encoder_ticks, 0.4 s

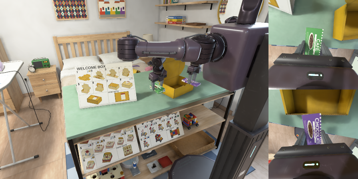R joints 101 29 -111 123 -71 -2 167, 337 -75 144, 5 2 -100, 26 -97 0, 55. L joints 96 68 -107 131 -68 -11 152, 367 209 150, 20 -14 -97, 1 -99 15, 55. Torso joints 759. Base. Camera -416 758 613, 80 -38 -45, -44 -90 -2
3203,2374,786,3445,1243,2030,3950,55,3137,2819,835,3535,1278,1920,3774,55,759,0,0,2048

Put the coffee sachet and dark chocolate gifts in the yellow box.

3188,2345,784,3304,1244,2071,3866,45,3137,2819,835,3534,1278,1921,3774,46,759,0,0,2048
